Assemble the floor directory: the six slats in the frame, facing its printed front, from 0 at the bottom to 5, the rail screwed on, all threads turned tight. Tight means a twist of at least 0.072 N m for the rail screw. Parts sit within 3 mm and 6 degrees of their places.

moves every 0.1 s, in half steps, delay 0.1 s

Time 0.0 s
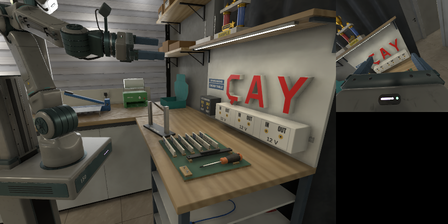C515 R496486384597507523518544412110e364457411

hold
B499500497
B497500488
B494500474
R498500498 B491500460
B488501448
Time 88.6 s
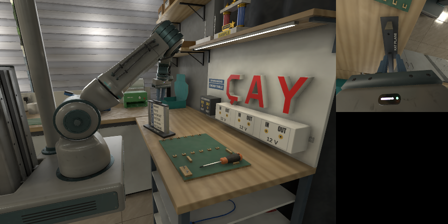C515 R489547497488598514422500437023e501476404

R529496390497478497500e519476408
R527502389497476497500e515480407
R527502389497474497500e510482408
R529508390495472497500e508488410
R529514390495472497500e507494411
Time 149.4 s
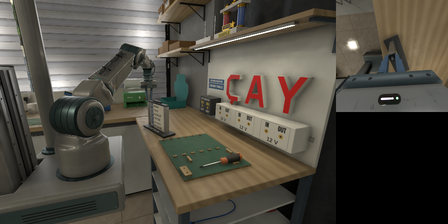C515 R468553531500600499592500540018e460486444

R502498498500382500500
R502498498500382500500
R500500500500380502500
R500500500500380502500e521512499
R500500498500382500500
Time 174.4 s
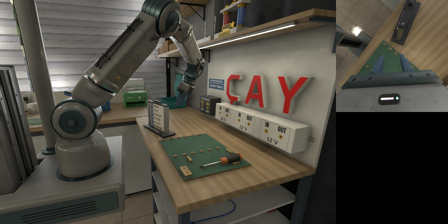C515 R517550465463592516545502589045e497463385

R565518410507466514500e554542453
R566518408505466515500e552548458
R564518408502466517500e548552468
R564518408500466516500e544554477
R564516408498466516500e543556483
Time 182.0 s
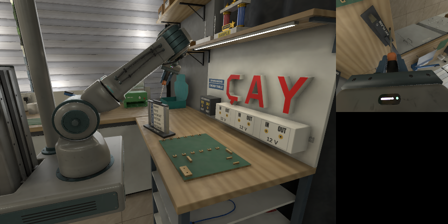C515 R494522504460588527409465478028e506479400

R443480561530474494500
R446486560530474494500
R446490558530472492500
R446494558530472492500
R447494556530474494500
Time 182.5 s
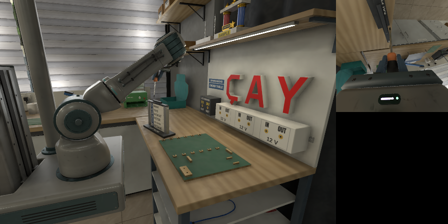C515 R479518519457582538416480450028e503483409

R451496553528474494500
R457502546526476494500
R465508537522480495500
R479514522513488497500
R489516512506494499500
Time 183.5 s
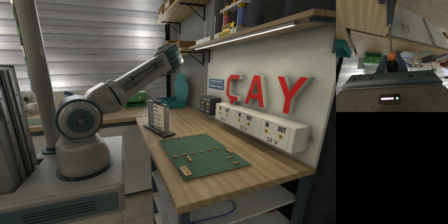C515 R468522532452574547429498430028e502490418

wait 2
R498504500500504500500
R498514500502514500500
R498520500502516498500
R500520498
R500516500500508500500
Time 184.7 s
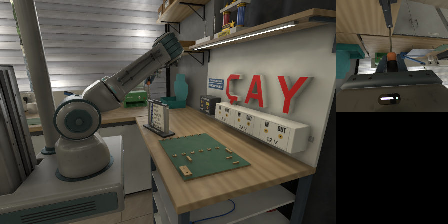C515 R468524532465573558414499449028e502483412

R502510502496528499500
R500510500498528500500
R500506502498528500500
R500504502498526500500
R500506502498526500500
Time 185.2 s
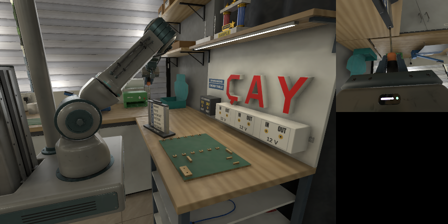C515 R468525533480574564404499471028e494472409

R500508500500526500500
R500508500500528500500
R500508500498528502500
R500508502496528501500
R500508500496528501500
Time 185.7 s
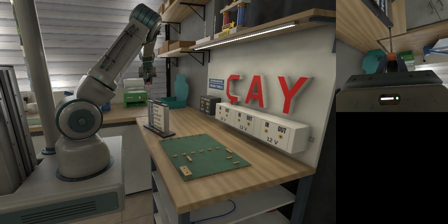C515 R468525533496573568400500494028e482462408

R500510500498528502500
R500510500498526502500
R500508500498522502500
hold
hold
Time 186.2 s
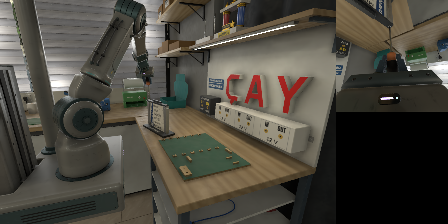C515 R469525533510573567401500515028e469456409

hold
R500510500497506503500
R500510500498516502500
R498508500498524502500
R498508500496526501500
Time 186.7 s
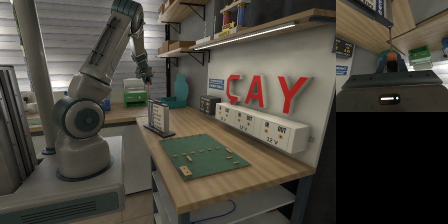C515 R469525532515573567402500522028e466455410

R500510502496528501500
R500510500497528503500
R500508500497522503500
R498508500497512503500
R498510500
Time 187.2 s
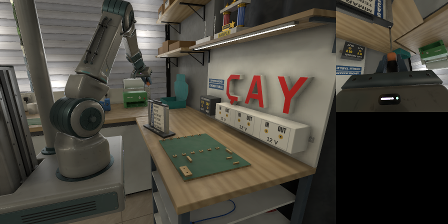C515 R469525533528574562409500541027e458454413

R498510500500502502500
hold
hold
R498508502498494502500
R498506502498486502500
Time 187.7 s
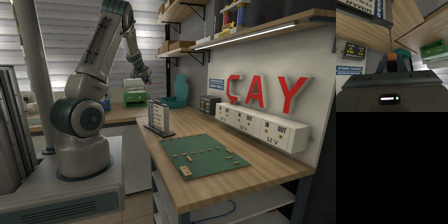C515 R469525532528573562409500542027e457453413

R498498500
R498490500
R496484499
R496482499
R502488500
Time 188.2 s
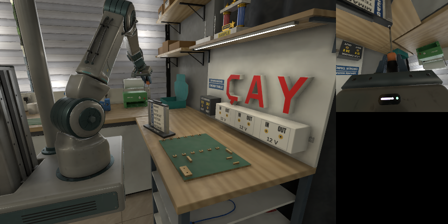C515 R469523533524574563407500536027e459453412

R502494500
hold
hold
hold
R503478497500498500500
R507458487500496500500
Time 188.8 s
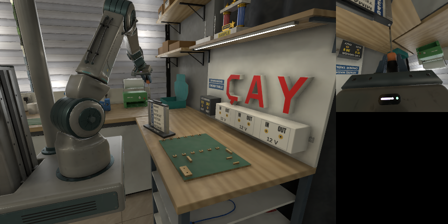C515 R469522533524574563407500536027e459453411

R528458459502492500500
R549476429502490500500
R563490412502490500500
R564496406500490500500
R564500408500490500500
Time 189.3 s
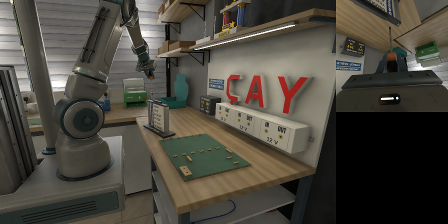C515 R477515521520573565405499530027e462447398

R563500410500490500500
R565500410502490500500
R565500412502490500500e511490425
R556510422502492500500
R545520438500494500500
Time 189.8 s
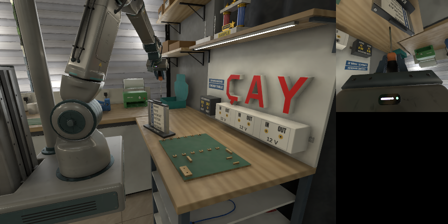C515 R493515498514572568402499522027e465443377

R527528463
R512530484
R500524498
R500516502
hold
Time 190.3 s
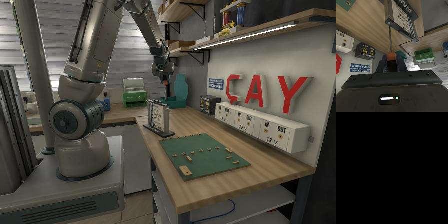C515 R499521489512572568402499519027e469444371

hold
hold
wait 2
R500504498500498500500
R500512498500494500500
R500518498
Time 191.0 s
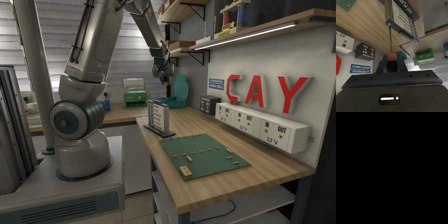C515 R499522489512572568402499519027e469444372

R502518500
R500516500500504500500
R500514500500514500500
R502512500500524500500
R502510500498528500500
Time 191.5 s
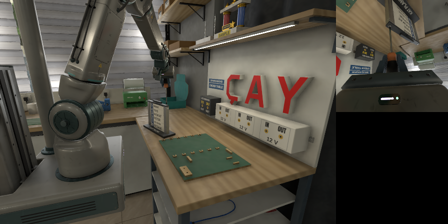C515 R499524489513572568402499520028e469444373

R502508500498528502500
R502506500498528502500
R502506500498528502500
R500506498498526502500
R500506498500526502500
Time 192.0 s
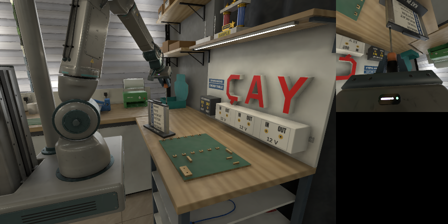C515 R500524489529572563410499543027e453440380

R502506498500526502500
R502508498500528502500
R502508498500528502500
R502508498500530502500
R502508498500530502500
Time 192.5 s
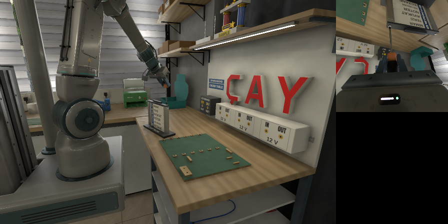C515 R500525489543572555421500562027e447440384

R502508498500530502500
R502508498500530502500
R502508498500530502500
R502508498500530502500
R502506498500526502500
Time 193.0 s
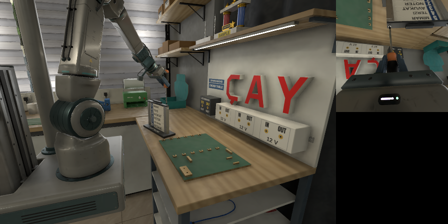C515 R500525488555572543438500579027e446441388

hold
hold
hold
R500506500500496502500
R500502500500488502500
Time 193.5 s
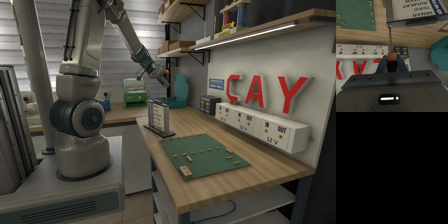C515 R500525488559572537447500585027e446442391

R500492500
R500480500
R500478500
hold
hold
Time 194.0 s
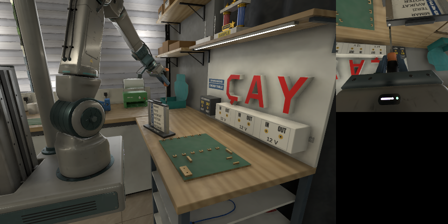C515 R500522489556572540442499582027e446441388

hold
hold
R504484499497500503500
R513468495495502511500
R532464474492504519500
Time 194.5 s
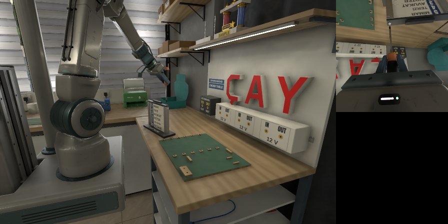C515 R501520489555574539442500582027e446441388

R548474451488504526500
R560488432485504531500
R565502418482506533500
R566516414482506533500
R566524416482506533500
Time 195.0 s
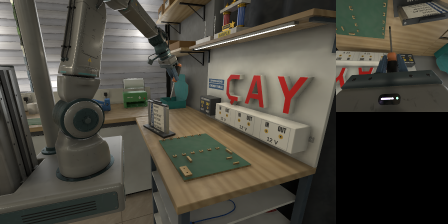C515 R514516474536589527447496585027e450440384

R565536420484506533500
R565546422482506533500
R560556425482506533500
R557562427482506533500
R553568430485506531500
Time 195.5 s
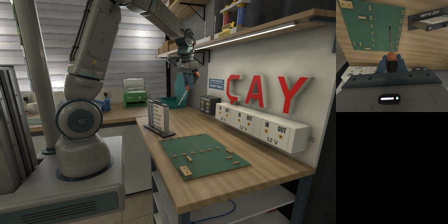C515 R530527454509599512453493588027e463444385

R550572433485506529500
R547576437483506529500
R547580437483506529500
R545582438483506529500
R541580437485506529500
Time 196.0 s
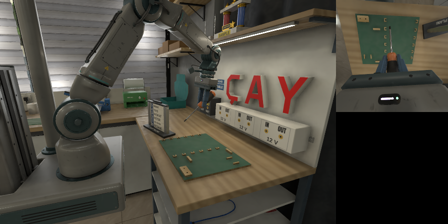C515 R542546437483599499459494591027e483454389

R539580437485506529500
R537580436485506529500
R537580436486506528500
R535580434486506528500
R531582433486504528500
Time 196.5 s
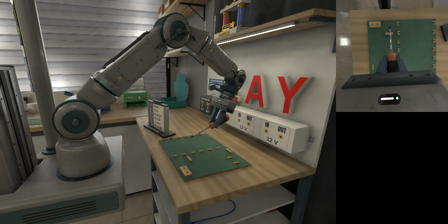C515 R551567421458590488466496594027e504472391

R529582435486504528500
R525584442486506526500
R522586449486506526500
R515582462490502516500
R509574477496500507500
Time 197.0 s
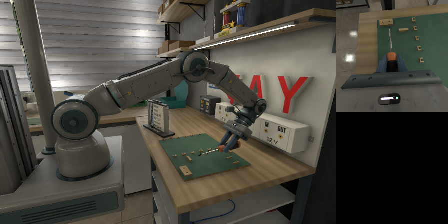C515 R558588406437575481471500596027e521499391

R502552490
R501536496500500500500
R500518500
R500506500
hold
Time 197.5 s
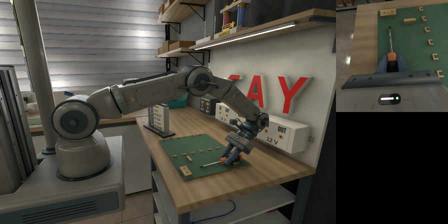C515 R559599404436574480470501595027e524510391

hold
R500500500500500500517
hold
hold
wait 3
R500482500500500498500
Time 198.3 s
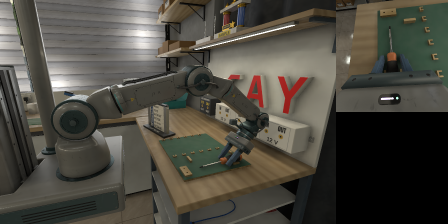C515 R559599404436574480470501595044e524510391

R500464500501500494500
R502454500506500483500
R502454500508500473500
R500454500511500468500
R496454499512500466500
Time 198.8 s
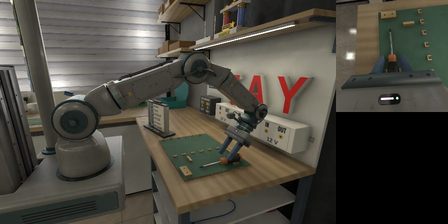C515 R559591404445581482470501595044e520497389

R490454498512500466500
R487454495510500465500
R483454494510500465500
R481456494512500466500
R479456493512500466500
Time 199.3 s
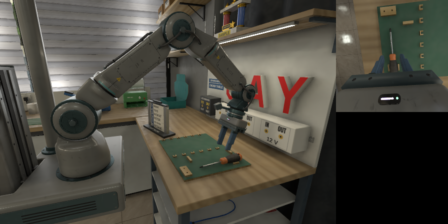C515 R557579403472595491470501595044e506472384

R477456493512500466500
R479458493509500467500
R481460494509500469500
R487468495508502475500
R489476495506502483500
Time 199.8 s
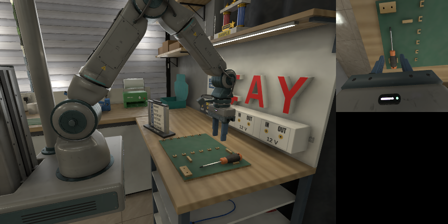C515 R551569402501600500470500595044e487454379

R495488497504500491500
hold
hold
hold
hold
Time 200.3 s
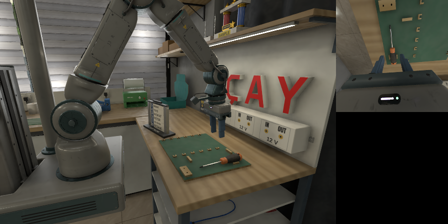C515 R550566401510599503471500596044e481450377

hold
hold
hold
hold
hold
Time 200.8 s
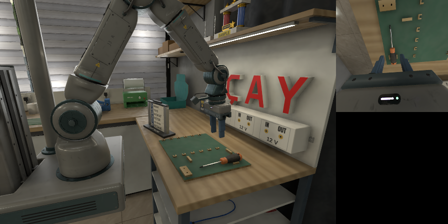C515 R550566401509600503471500596044e481450377

hold
hold
hold
hold
hold
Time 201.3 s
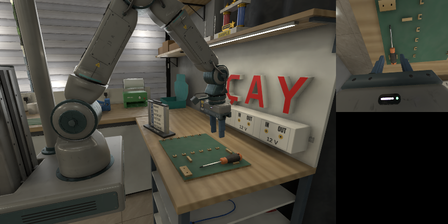C515 R550566401509600503471500596044e481450377

done
